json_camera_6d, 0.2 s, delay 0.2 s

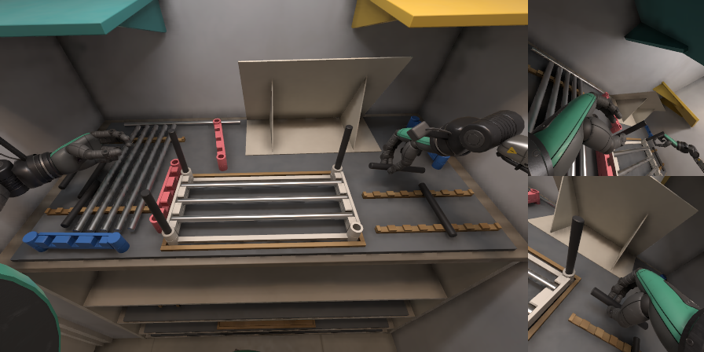R 313 -28 592, -15 64 76, -6 -77 64, 11, tips 15 32 124, 24 58 125, 6 58 126, -10 42 57, -22 41 51. L -331 -68 548, 100 4 -6, -7 67 -74, 27, tips 15 -26 125, 24 -68 125, 6 -68 126, -10 -40 66, -21 -39 59. Base. Head 14 43. Camera 502, -2 -69 -73
{"right": {"position": [0.313, -0.028, 0.592], "rotation": [-0.987, -0.051, -0.151, -0.058, -0.768, 0.638], "gripper": 0.011, "thumb": [0.015, 0.032, 0.124], "index": [0.024, 0.058, 0.125], "middle": [0.006, 0.058, 0.126], "ring": [-0.010, 0.042, 0.057], "little": [-0.022, 0.041, 0.051]}, "left": {"position": [-0.331, -0.068, 0.548], "rotation": [-0.012, -0.741, -0.671, -0.069, 0.670, -0.739], "gripper": 0.027, "thumb": [0.015, -0.026, 0.125], "index": [0.024, -0.068, 0.125], "middle": [0.006, -0.068, 0.126], "ring": [-0.010, -0.040, 0.066], "little": [-0.021, -0.039, 0.059]}, "base": [0.000, 0.000, 0.000], "head": [0.250, 0.751]}

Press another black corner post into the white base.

{"right": {"position": [0.272, -0.020, 0.521], "rotation": [-0.912, -0.284, -0.296, 0.075, -0.826, 0.559], "gripper": 0.000, "thumb": [0.017, 0.050, 0.118], "index": [0.022, 0.049, 0.122], "middle": [0.006, 0.050, 0.122], "ring": [-0.010, 0.042, 0.056], "little": [-0.021, 0.041, 0.052]}, "left": {"position": [-0.331, -0.068, 0.548], "rotation": [-0.012, -0.741, -0.671, -0.069, 0.670, -0.739], "gripper": 0.027, "thumb": [0.015, -0.026, 0.125], "index": [0.024, -0.068, 0.125], "middle": [0.006, -0.068, 0.126], "ring": [-0.010, -0.040, 0.066], "little": [-0.021, -0.039, 0.059]}, "base": [0.000, 0.000, 0.000], "head": [0.251, 0.750]}
